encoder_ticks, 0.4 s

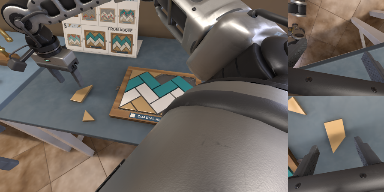R joints 107 25 -113 86 -74 76 -62, 492 -111 90, 1 0 -100, 88 47 0, 70. L joints 96 36 -94 110 94 -88 -18, 401 110 99, 0 0 -100, 100 -3 0, 110. Torso joints 359. Base. Head -49 53. Camera 89 -56 405, 40 -45 -80, -75 -66 0
3261,2334,760,3030,1207,2907,1345,70,3137,2457,979,3301,3116,1050,1846,110,359,0,0,2048,1494,2648

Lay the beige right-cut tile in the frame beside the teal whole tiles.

3201,2325,737,3020,1163,2853,1353,70,3137,2457,979,3301,3116,1050,1846,110,359,0,0,2048,1495,2648
